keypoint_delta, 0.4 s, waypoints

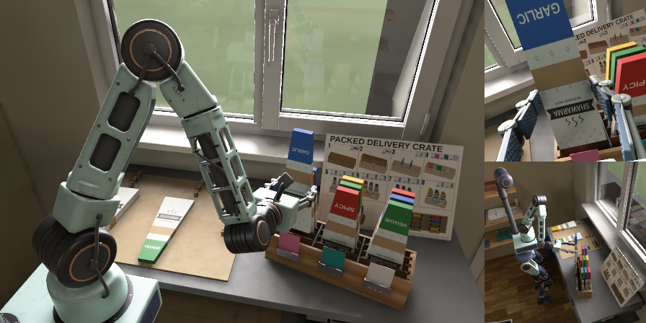R 129 549 716, 44 28 86, 89 0 -46, 75. Base. Camera 846, 0 55 84, 100 1 0

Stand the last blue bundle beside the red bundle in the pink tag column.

R510538526506491499498491502 B500500500
